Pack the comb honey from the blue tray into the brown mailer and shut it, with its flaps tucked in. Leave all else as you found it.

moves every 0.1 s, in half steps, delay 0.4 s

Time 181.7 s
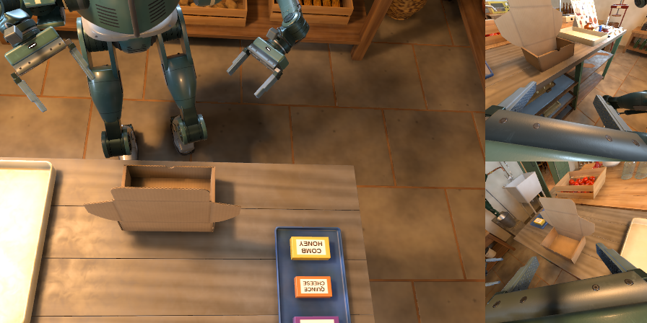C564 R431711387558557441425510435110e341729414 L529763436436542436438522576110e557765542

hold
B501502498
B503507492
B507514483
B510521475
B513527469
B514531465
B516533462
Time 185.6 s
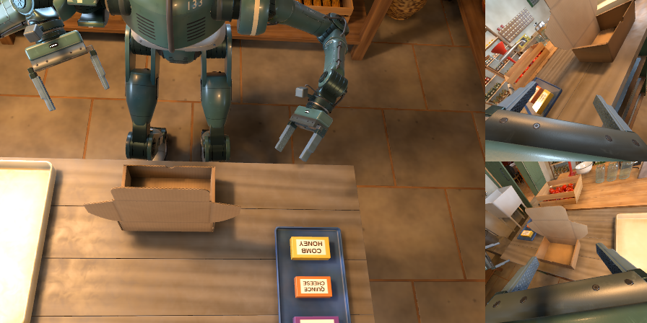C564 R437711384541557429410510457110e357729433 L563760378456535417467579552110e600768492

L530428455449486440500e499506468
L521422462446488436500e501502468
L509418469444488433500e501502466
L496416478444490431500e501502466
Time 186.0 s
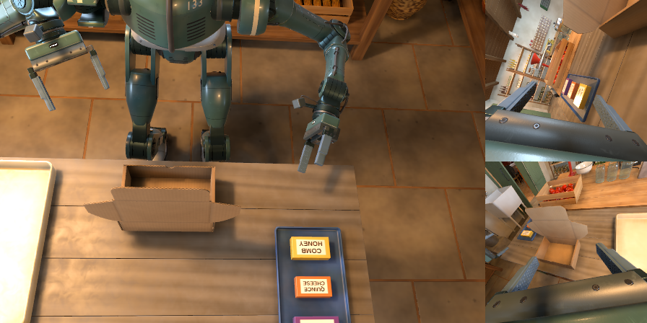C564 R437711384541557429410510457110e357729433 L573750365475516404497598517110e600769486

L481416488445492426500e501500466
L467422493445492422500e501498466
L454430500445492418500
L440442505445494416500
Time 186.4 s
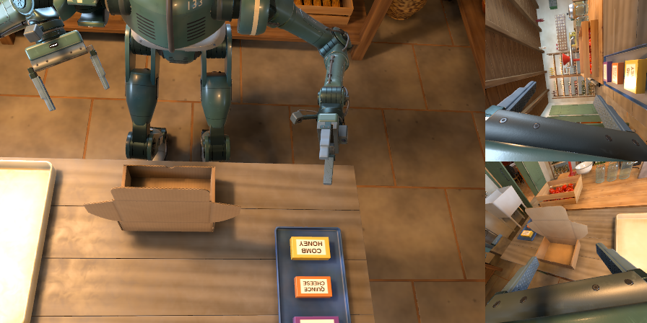C564 R437711384541557429410510457110e357729433 L576733358485486402543588481110e600769478

L431456510447496416500
L425474511449498416500e503490468
L419492513450500412500e501490466
L419512511452500412500e501490468
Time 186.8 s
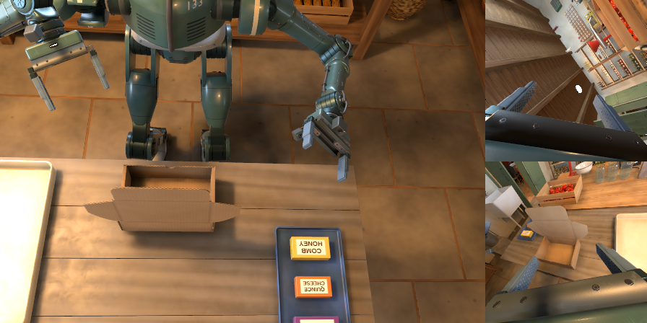C564 R437711384541557429410510457110e357729433 L569717357474460412584536459110e601768471

L422530509454502410500e503486470
L430546504458502411500e503482470
L442560499462502411500e504482472
L455572496464504411500e502482474
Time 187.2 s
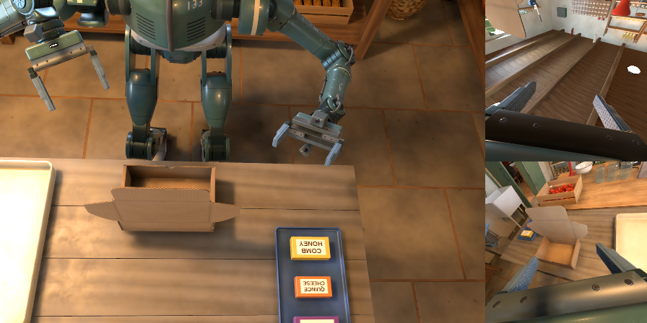C564 R437711384541557429410510457110e357729433 L552712359447456428584464460110e601766464

L471582488468504412500e502480474
L487586485470504414500e504480476
L504588482475504416500e504480478
L520586478479504418500e502480478
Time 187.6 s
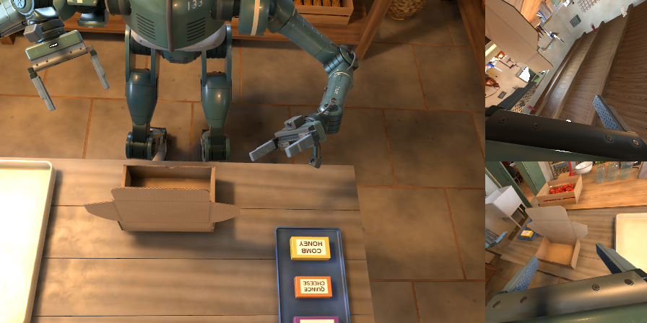C564 R437711384541557429410510457110e357729433 L538722359423480439540411479110e602763457

L536580477483502421500e502480480
L548574476487502425500e502480482
L558566477490500429500e503480484
L564556478492500432500e503482486
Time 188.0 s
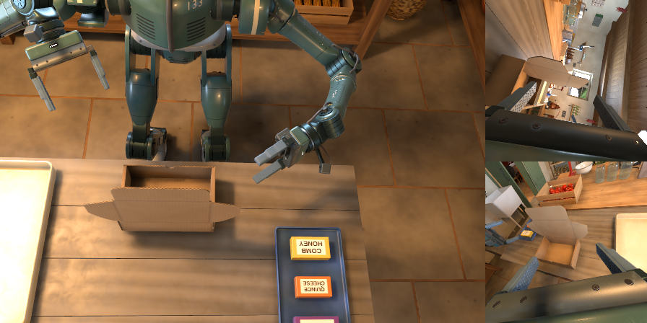C564 R437711384541557429410510457110e357728433 L536740355421519441478402498110e602759453

L571546480497498438500e503484488
L573536482499498442500e501484486
L571528486499498446500e501486490
L569520488500496452500e501488492
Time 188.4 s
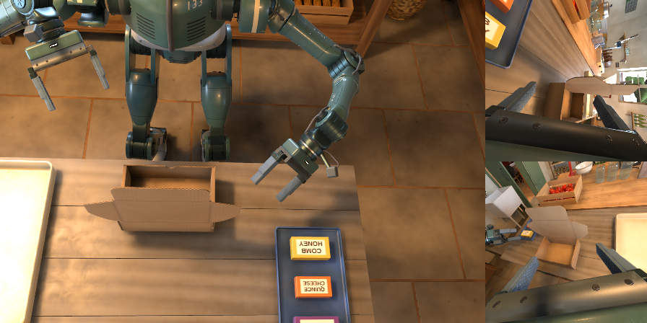C564 R437711384541557429410510457110e357729433 L547756350441552439431428506110e603755449

L565514490500496458500e501490494
L560508493501496462500
L554504495501496468500
L546500498502496474500
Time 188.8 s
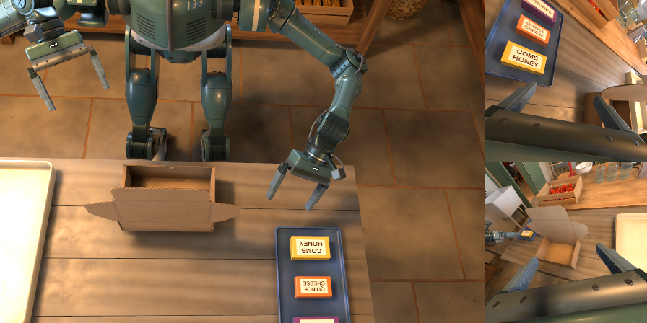C564 R437711384541557429410510457110e357729433 L562763347468571437407463505110e603752447

L538500499502496478500
L528500498503496484500
L520500498501498490500
L510498499499498494500
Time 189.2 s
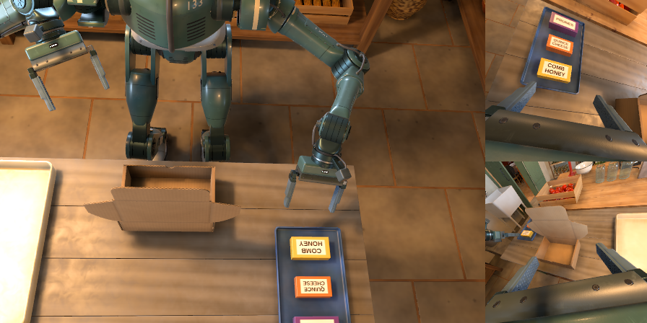C564 R437711384541557429410510457110e357729433 L574764346490577437401489502110e603749446

hold
hold
hold
hold
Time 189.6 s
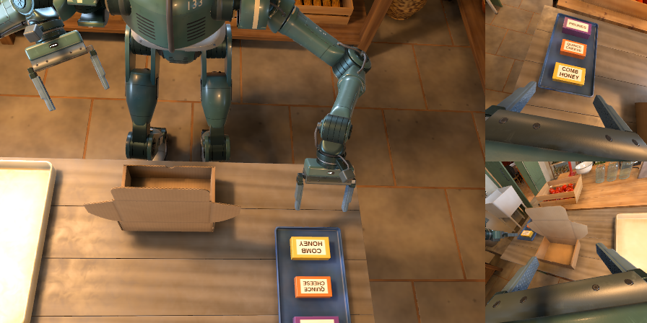C564 R437711384541557429410510457110e357729433 L580764345500579438400499499110e603748445

L489518485502502500500
L477534472
L475538466
L479530470
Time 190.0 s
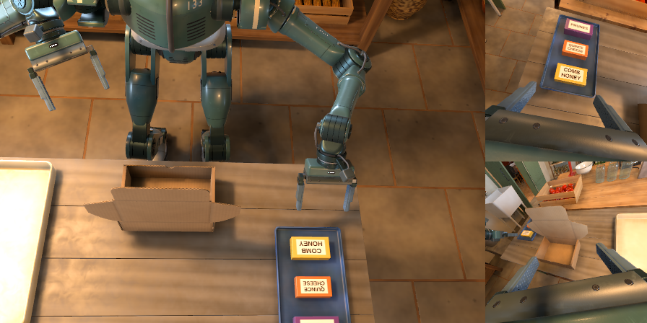C564 R437711384541557429410510457110e357729433 L580764345501579438400500499110e603748445

L488518481
L495506492
hold
hold
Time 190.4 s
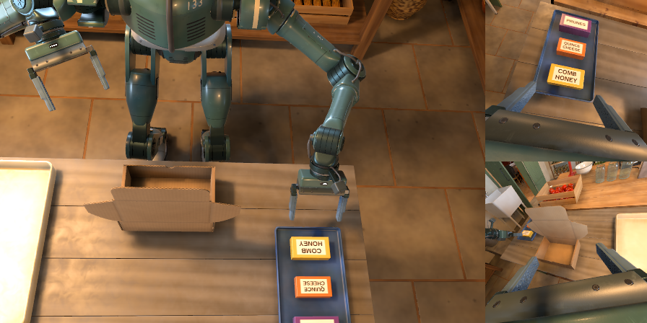C564 R437711384541557429410510457110e357729433 L575771339500579439400500499110e599752439

L502518482500498500500
L505534465
L505542459
L505542461
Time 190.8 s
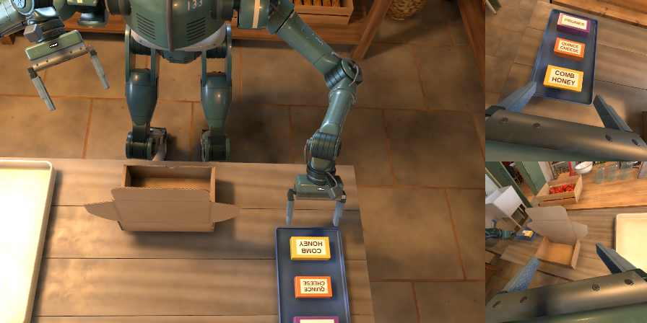C564 R437711384541557429410510457110e357729433 L575772338500579439400500499110e598752439

L503544466
L501542470500498500500
L502540474
L500536478
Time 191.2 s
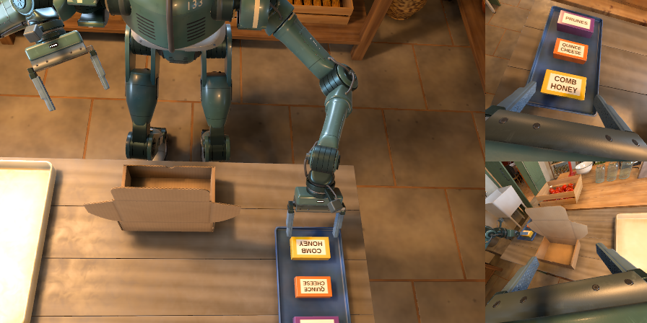C564 R437711384541557429410510457110e357729433 L576780330501579439400500498110e594755434

L499522488
hold
hold
L502500500498500500496
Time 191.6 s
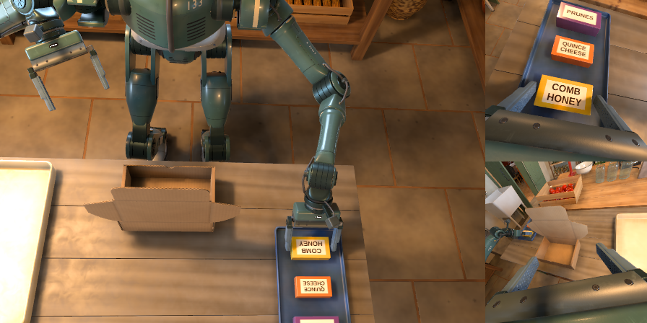C564 R437711384541557429410510457110e357729433 L576789324501579439400500498110e589758430

hold
L500500500500500500496
hold
L500500500500500500496
hold
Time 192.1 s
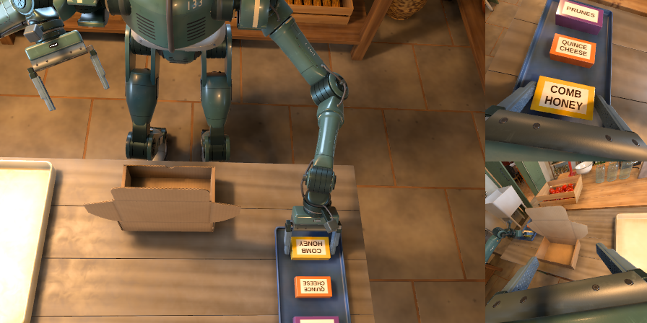C564 R437711384541557429410510457110e357729433 L576790324501579439400500498106e589758430

L500500500500500500496
hold
L500500500500500500496
hold
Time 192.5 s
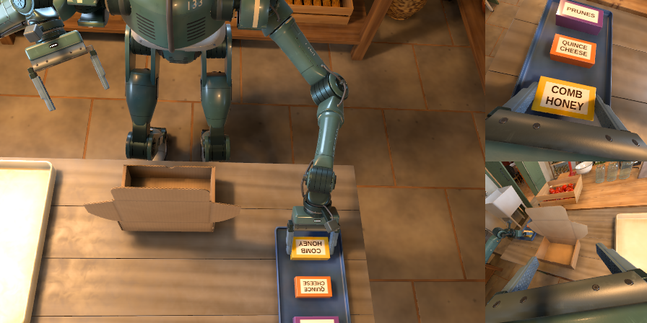C564 R437711384541557429410510457110e357729433 L576790324501579439400500498100e589758430

hold
L500468504
L499434508
L488408519
L473410534
L454430552
L438456568e514502519
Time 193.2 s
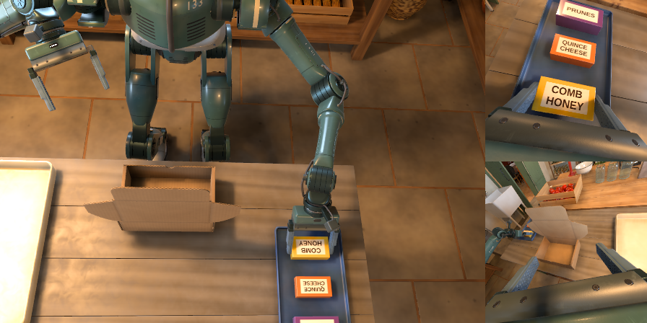C564 R437711384541557429410510457110e357729433 L577786324501579439400500498099e590756430

L426474575
L424480575
L418482571
L411484564
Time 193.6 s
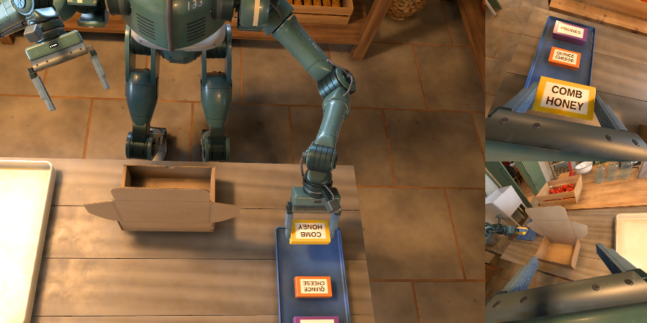C564 R437711384541557429410510457110e357729433 L569769333501579438400500498099e594753433

L402488551
L397492539
L392494523
L391496511e442492439
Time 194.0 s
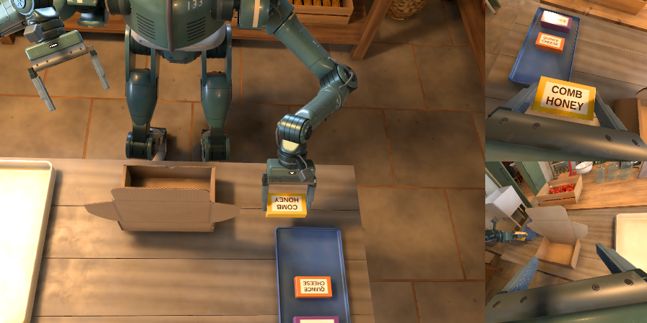C564 R437711384541557429410510457110e357729433 L552765348501579438400500498099e594755434

L392500501500500498500e448470438
L391502497e442462439
L391502495e439456441
L391502495e433456446
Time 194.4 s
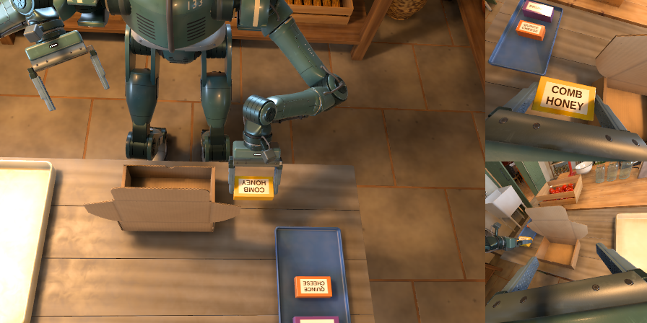C564 R437711384541557429410510457110e357729433 L530764355501579439400499498099e583756423

L391502493498502500500e423456450
L395502495e418466459
L409502496e427468468
L429500496e440472477
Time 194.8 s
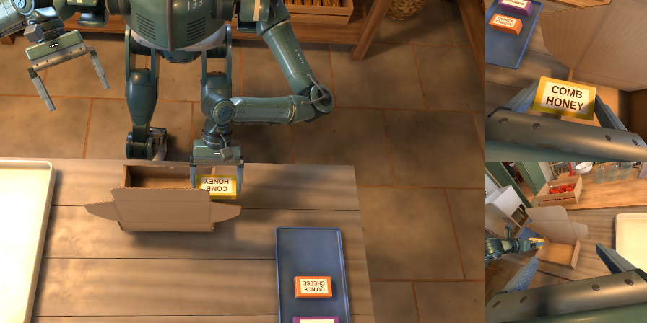C564 R437712384541557429410510457110e357729433 L507764354502579439400500498099e569747410

L460498497e467484489
hold
L500500500
hold
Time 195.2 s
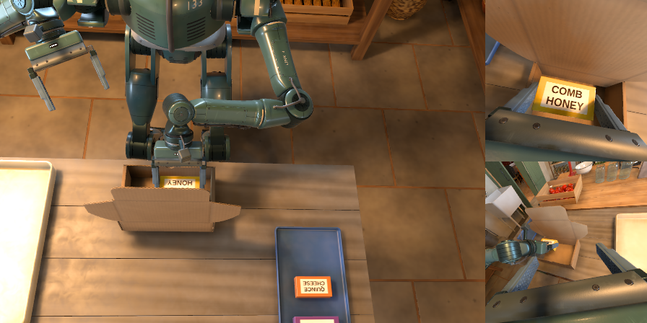C564 R437711384541557429410510457110e357729433 L486765353501579439400501498099e554740403

L500504498
L501526492
L500550482
L498566476
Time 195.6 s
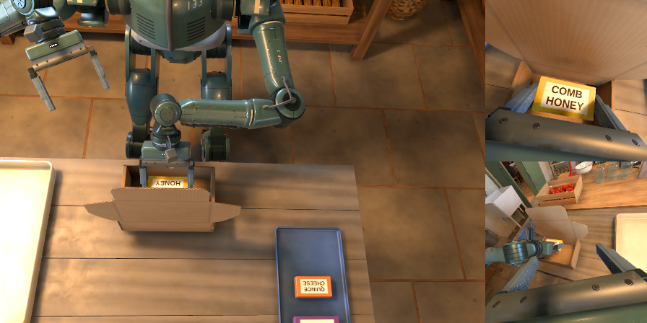C564 R437711384541557429410510457110e357728433 L482765353501579439400500499099e553739402

L498568476
L498558482
L499546486
L499540486
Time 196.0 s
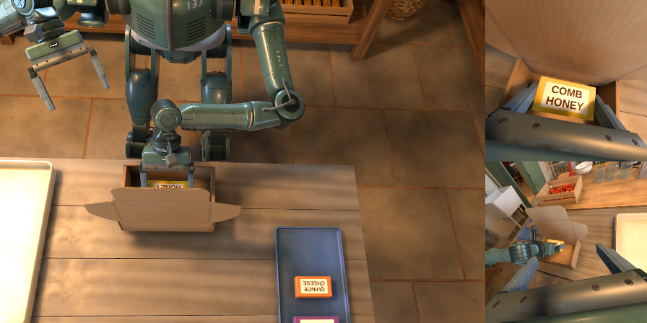C564 R437711384541557429410510457110e357728433 L482772350501579439400500498099e552744403

L501538488500500500511
L501522492
hold
hold
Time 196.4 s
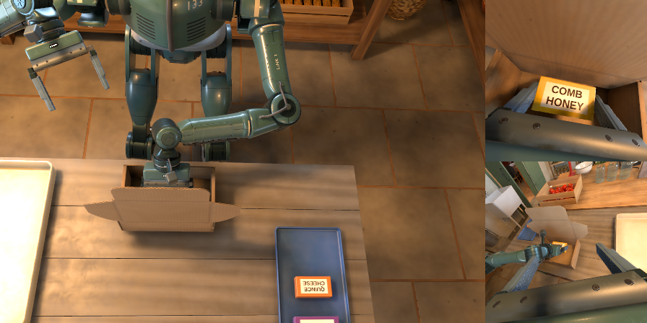C564 R437711384541557429410510457110e357728433 L482784346501579439400500498099e552749404

hold
hold
L499470512
L498436524500504500500
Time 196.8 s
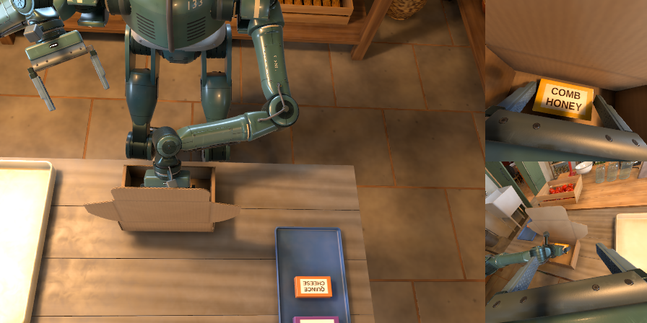C564 R437711384541557429410510457110e357728433 L482788345501579439400500499110e551750405

L497412534498512502500
L499406536498520502496
L507406534498528504500
L518414527496534504496
L535432513496536504500
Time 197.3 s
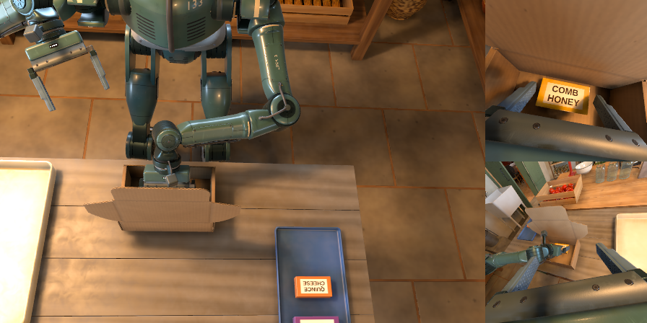C564 R437711384541557429410510457110e357728433 L482780348499579439400500501110e554745404

R500502498500498500460 L550450502496536504496
R499510484500490500460 L560464495498536504500
R497518466498480502460 L564468492499538506496
R494524452498470502460 L566470492497538506500
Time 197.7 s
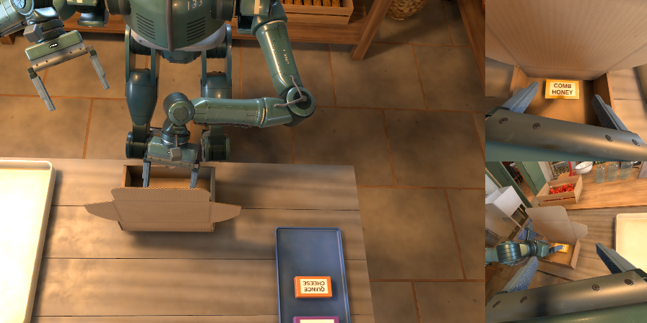C564 R437711384541557429410510457110e357729433 L484760355484577438403498522103e565738406

R494528448498464502460 L566470492496538504496
R493530446498464502460 L564468492496538504500
R493530446496464504500 L564468492496538504496
R493530446496464504500 L566470494496538504500
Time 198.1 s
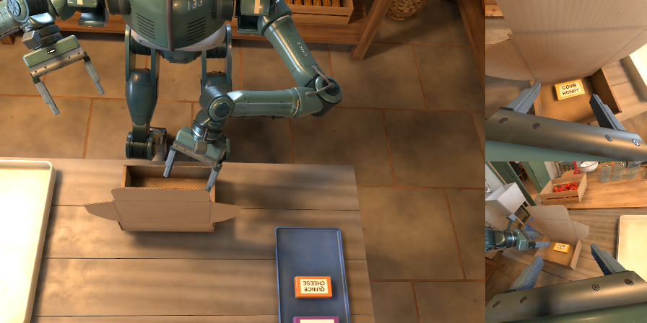C564 R437714379547557433415509448082e356733436 L497752354465574443412495548095e583737416

R491532447498464504500 L566468494497538506496
R491532447498462502500 L564468494497538506500
R491532447496462502500 L562470493496538504496
R489532445496464504500 L555476487496538504500
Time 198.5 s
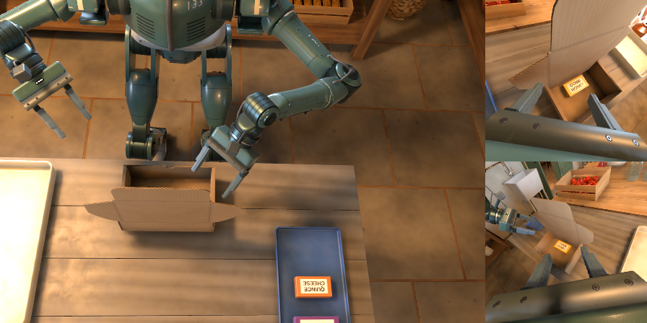C564 R435721368562557447432506427046e358739434 L511745353448571452429495570087e593736424

R489530445496464504500 L547484482496538504496
R489530445496464504500 L536494475494538505500
R489532445496464504500 L527500468494538505496
R487532445498464504500 L521506462496538504500
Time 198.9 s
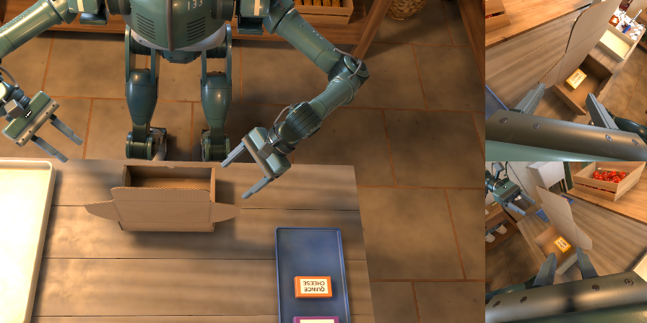C564 R433728356574558465455504411038e365742426 L525738351434567466451495587079e595735427

R487532447498466504500 L516512458496536504496
R488528455498472502500 L513512461496532502500
R491522465498478502500 L509508469496524502496
R494512480498488502500 L505504484496514502500
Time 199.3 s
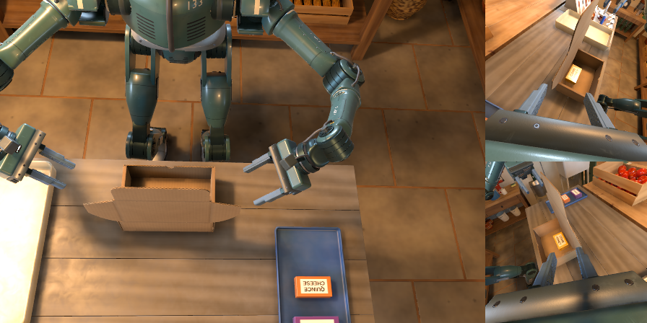C564 R432734345579560486481501402038e376739415 L533737345425564484477497597071e587734419

R497504492498496502500 L504504496498504500496
L502502500
L500500500500498498496
hold
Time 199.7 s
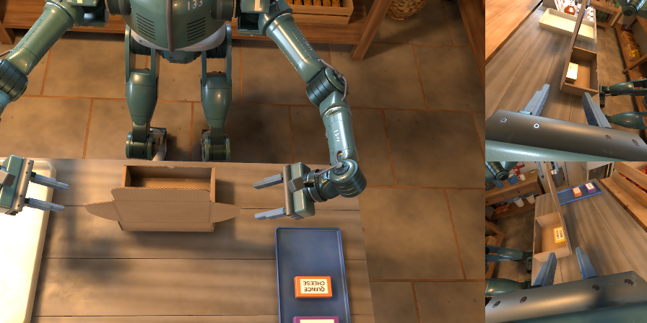C564 R430739337579561501501501400038e387732407 L535739338421562499498500600063e576729410

L502500500500500500496
hold
L500500500500500500496
hold
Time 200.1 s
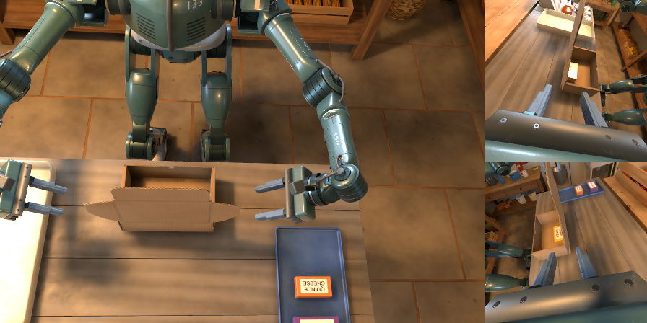C564 R430740336579562502502500400038e387732407 L535740338422562499498500600055e576729410

L500500500500500500496
hold
R502502500500500500495 L498502500500500498495
R510512501501500508500 L490512499501500492500
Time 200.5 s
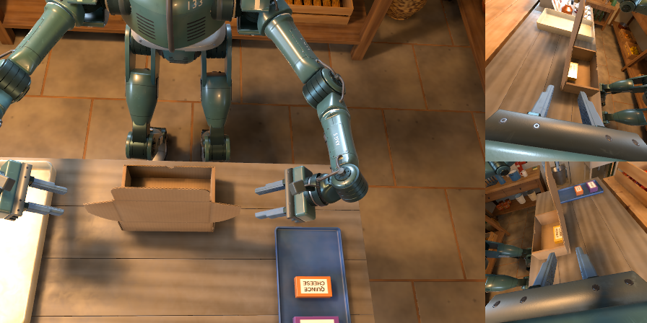C564 R430740336579562501502500400038e387732407 L535740338422562499499500600047e576729410

R520524502500500518495 L480524500500500482495
R530536503500500526500 L472532498500498476500
R536542503501500530495 L468538499501498470495
R538544503501500530500 L466542501501498468500
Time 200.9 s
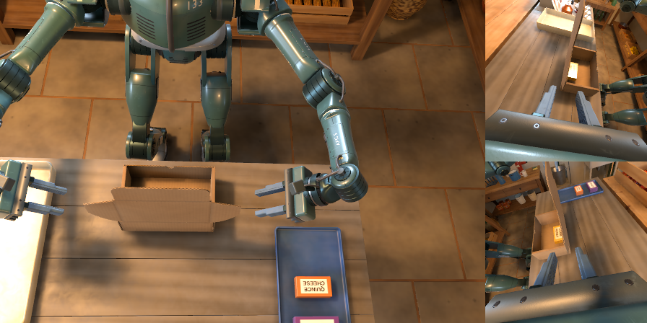C564 R430740336578562501502500400033e387732407 L535740338422563499498500600038e576729410

R536542501501500530495 L468540499499498470495
R528536502500500526500 L474534500500498474500
R522526502500500520500 L478524500500500480496
R512514501499500512500 L488512499501500488500
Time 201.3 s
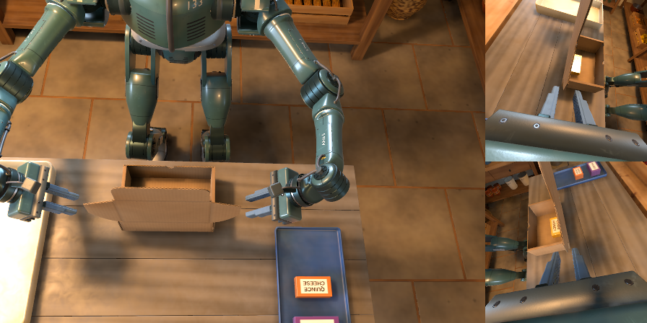C564 R437748337565576501501500400023e390733406 L529747338436577499498499600028e573729409

hold
R500498500500500500500
R500500500500500500495 L500500502500500500495
R500500500
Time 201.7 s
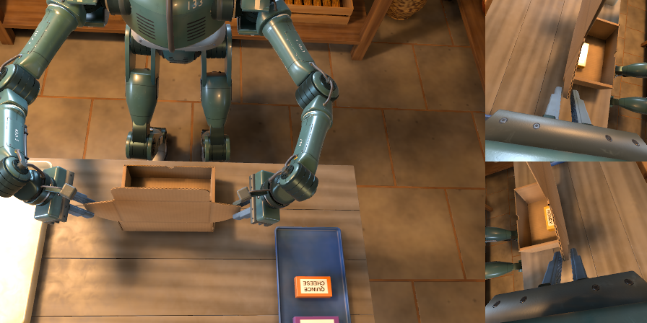C564 R442755337550586501501501400018e393733404 L523754338450587499497500600019e570729407

L500500500500500500496
R500500500500500498496
L500500500500500502497
R500500500500500500497
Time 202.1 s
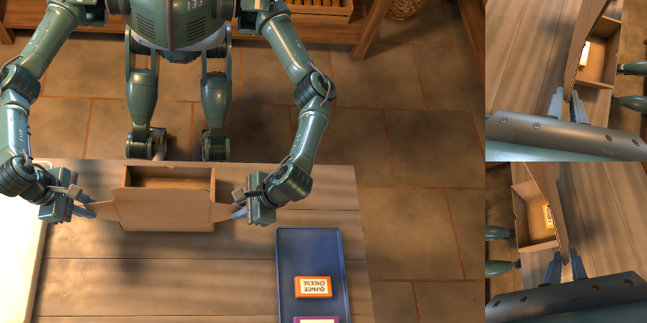C564 R442755337550587501501500400014e393733404 L523754338451587499497499600014e570728407

L500500500500500500497
hold
R500500502500502500500 L500500502500498500500
R501500510498516500497 L499502510498484500505
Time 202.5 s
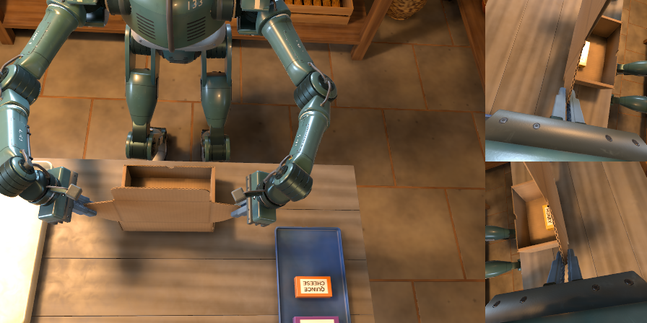C564 R442755337550586501501500400004e393733404 L523754338450587499496499600003e570729407

R502500518496530500500 L498502518496470498500
R504500524496536500500 L496504522496464500500
R504500524496538500505 L496504522496462500500
R506502522496538498500 L494506521496462500500
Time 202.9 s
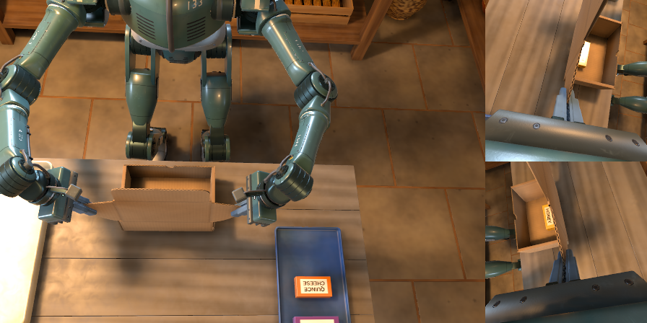C564 R442755337550587500499500400003e391735405 L523754338450587497495500600002e573730408

R508502521496538498500 L492506521494462501500
R510502521496538498500 L490506519494462501500
R510502521496538498500 L490508519496462502500
R512504521496538498500 L487508517496462502500
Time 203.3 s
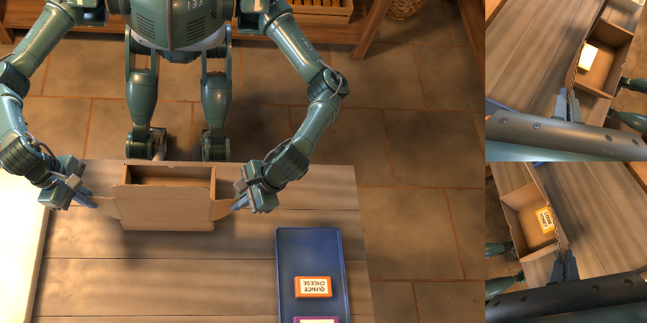C564 R443755342548586483473497404002e381740412 L522754343453586481468503595003e583733415

R514504519496536496500e491514511 L487508517494462501500
R514504517498536496500e497514506 L487508515494462501500
R515504515498538496500 L487508515494462503500
R517504515498538496500 L485508513494462503500
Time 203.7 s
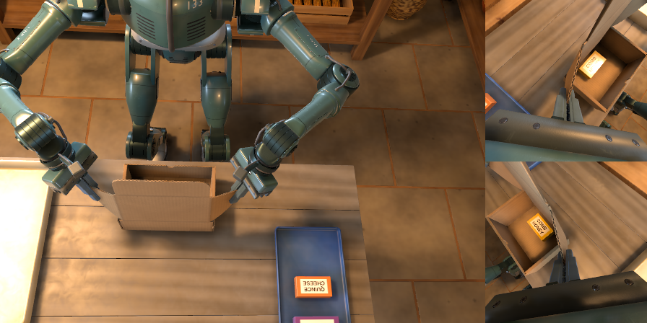C564 R444755346542584466446493416002e375742417 L521754347459584465443506582003e589734420

R517506515498536496500 L485508513494462503500
R517506515497536494500 L485508511494464503500
R517506513497536494500 L485508509494464503500
R519506510497536494500 L483508508494462505500e478502482
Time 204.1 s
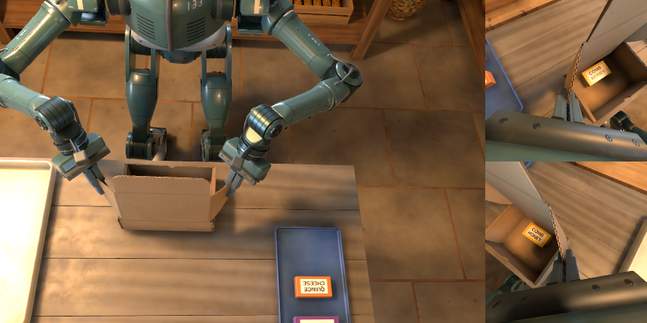C564 R447756350533581452425492435002e374745418 L518755351469582451422507562003e590735421

R519506508497536494500 L482508506494462505500e474500478
R521506508497536494500 L482506506492462505500
R521506506497536492500 L482506506492462505500
R521506506495536492500 L482506504492462505500
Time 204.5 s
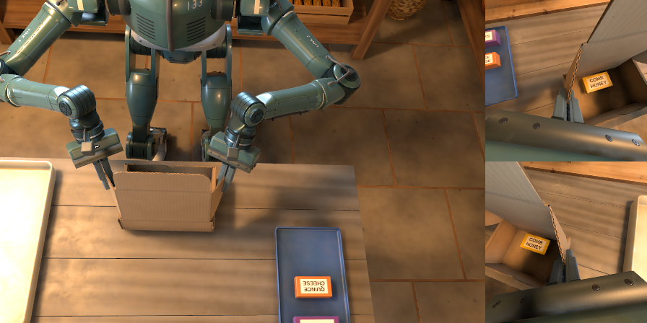C564 R450757353521578441409493458002e377747416 L515756353480579441408506538003e587736419

R519508506493536491500e535506483 L482508504490464505500
R517512509487530491500e519494488 L484512505484470503500
R513518511481522492500e504492496 L489516509478476502500
R507524515473512494500e486488503 L493522513470488501500
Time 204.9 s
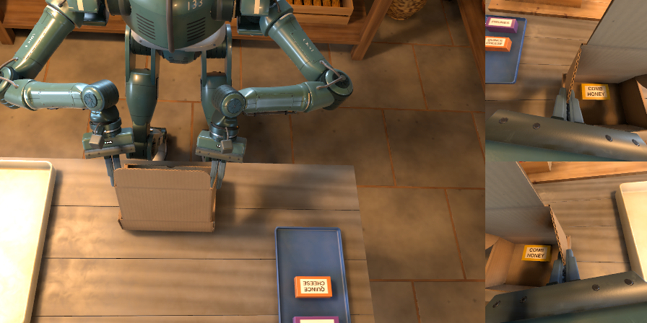C564 R454758355508574434401497485002e385749412 L511757355494575435401501511003e581737414

R504528518470502499500e473488510 L499526514466498497500
R499526516472494500500e471490515 L503524514471506494500
R499522512478490502500e472458504 L503520510477508492500e519494510
R503518510486490503500e481418490 L499516506483508493500e514444495
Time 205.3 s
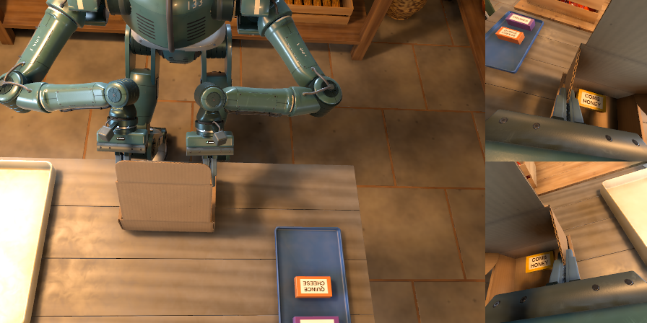C564 R457760357497564423400502505002e386747411 L508759357505565425401496490003e577741413

R499514506492492503500e493402487 L504512502489506493500e505408486
R496510504498496500500e497434492 L506506499e499432490
Re498472498 L506504497497500494500e495470494
Le496496496
